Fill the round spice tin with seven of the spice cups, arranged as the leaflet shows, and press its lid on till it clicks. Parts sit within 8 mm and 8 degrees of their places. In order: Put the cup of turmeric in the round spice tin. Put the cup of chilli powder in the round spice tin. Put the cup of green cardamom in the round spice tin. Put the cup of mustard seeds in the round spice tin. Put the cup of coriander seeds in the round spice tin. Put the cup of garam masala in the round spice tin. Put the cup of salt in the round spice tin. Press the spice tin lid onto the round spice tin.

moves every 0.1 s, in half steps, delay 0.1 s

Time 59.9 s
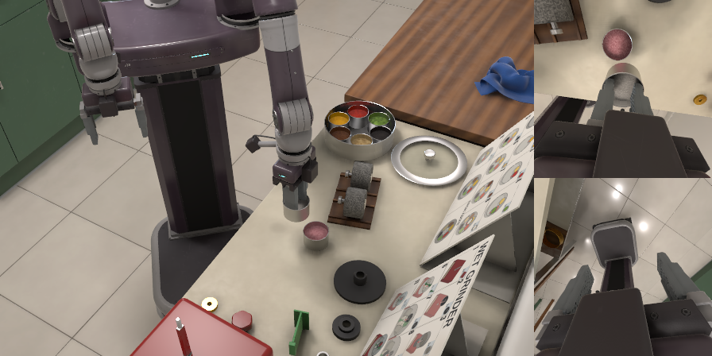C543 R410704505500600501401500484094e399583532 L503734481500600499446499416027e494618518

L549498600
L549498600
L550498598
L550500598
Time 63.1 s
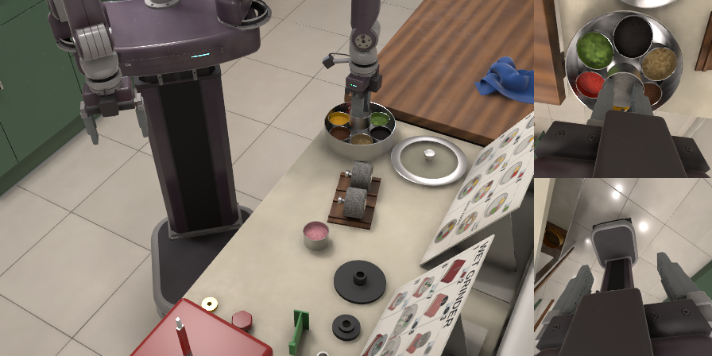C543 R411704505499600501401500484094e399584532 L547745565500600500446500416027e537619568

L497510501e519508495
Re500498500 L497510501e516508496
L499508502e508508498
Re498502503 L496508502e510510499
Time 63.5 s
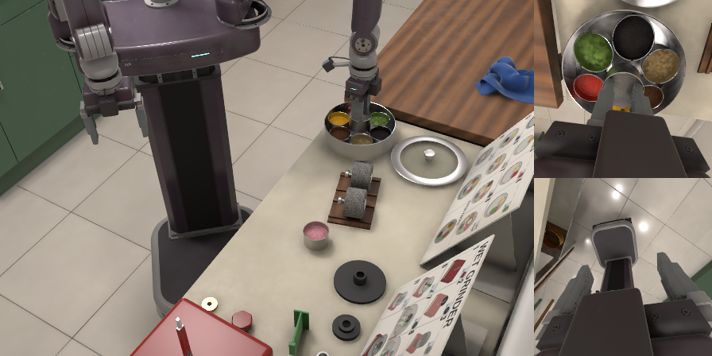C543 R411704505499600501401500484094e399583532 L547748565500600500446500416027e540621567

L497508501e508510498
Re502500497 L497510501e509510496
L497510501
L499508502
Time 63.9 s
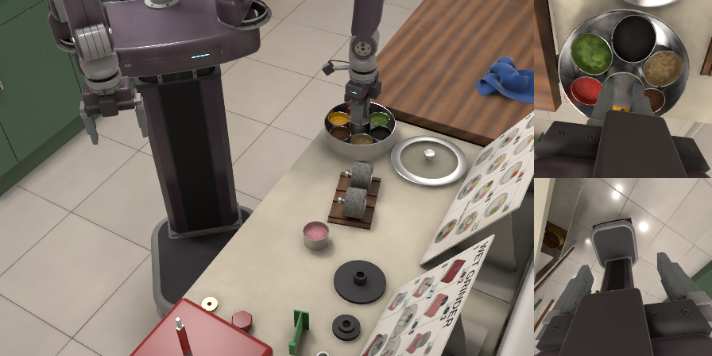C543 R410704505500600501401500484094e399584532 L547750565500600500446500416027e542623566

L499508502
L497508501
L497508501
L497508501
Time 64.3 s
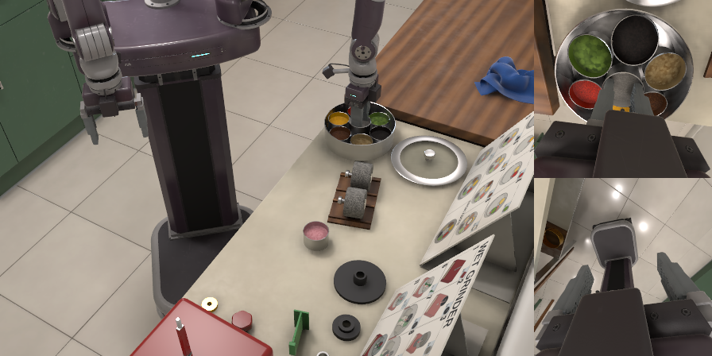C543 R410704505499600501401500484094e399584532 L547752565500600500446500416027e543625566

L497508501
L497510501
L499508502
L499506502
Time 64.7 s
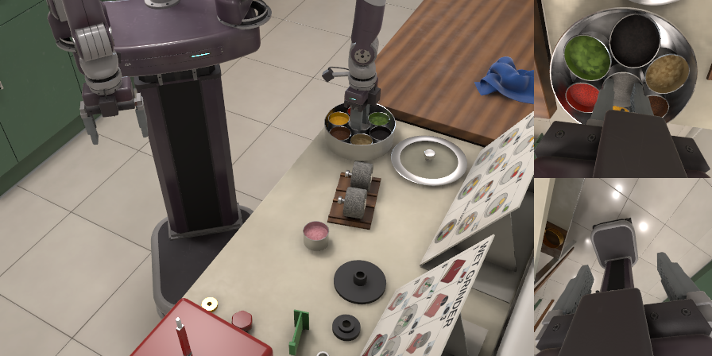C543 R410704505499600501401500484094e399584532 L547755565500600500446500416027e544628566

L497506501
L497504501
L497498501
hold
